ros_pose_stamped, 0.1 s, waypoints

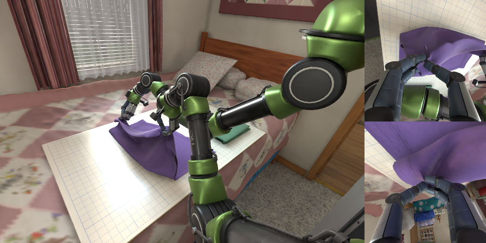R 751 -353 138, 25 55 -80, -82 56 13, 0, tips 0 -4 140, 12 8 144, -12 6 144. L 469 -224 233, 15 -14 -98, 94 -30 18, 0, tips 0 5 140, 12 -7 144, -12 -8 144. Base. Camera 259 277 614, 24 -82 -53, -94 -33 9
right_pose: {position: {x: 0.7509, y: -0.3533, z: 0.1384}, orientation: {x: -0.422, y: 0.849, z: 0.198, w: 0.247}}
right_gripper: {position: 0.0000}
right_thumb: {thumb_x: 0.0000, thumb_y: -0.0042, thumb_z: 0.1404}
right_index: {index_x: 0.0115, index_y: 0.0079, index_z: 0.1441}
right_middle: {middle_x: -0.0115, middle_y: 0.0064, middle_z: 0.1436}
left_pose: {position: {x: 0.4686, y: -0.2243, z: 0.2333}, orientation: {x: 0.806, y: 0.582, z: 0.018, w: 0.101}}
left_gripper: {position: 0.0000}
left_thumb: {thumb_x: 0.0000, thumb_y: 0.0047, thumb_z: 0.1404}
left_index: {index_x: 0.0115, index_y: -0.0072, index_z: 0.1438}
left_middle: {middle_x: -0.0115, middle_y: -0.0081, middle_z: 0.1444}
base: {forward: 0.0000, left: 0.0000, turn_left: 0.000}

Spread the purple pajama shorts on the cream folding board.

right_pose: {position: {x: 0.7494, y: -0.3560, z: 0.1386}, orientation: {x: -0.422, y: 0.849, z: 0.199, w: 0.249}}
right_thumb: {thumb_x: 0.0000, thumb_y: 0.0164, thumb_z: 0.1275}
right_index: {index_x: 0.0115, index_y: -0.0119, index_z: 0.1339}
right_middle: {middle_x: -0.0115, middle_y: -0.0105, middle_z: 0.1346}
left_pose: {position: {x: 0.4675, y: -0.2260, z: 0.2338}, orientation: {x: 0.807, y: 0.582, z: 0.020, w: 0.101}}
left_thumb: {thumb_x: 0.0000, thumb_y: -0.0155, thumb_z: 0.1276}
left_index: {index_x: 0.0115, index_y: 0.0113, index_z: 0.1340}
left_middle: {middle_x: -0.0115, middle_y: 0.0129, middle_z: 0.1335}
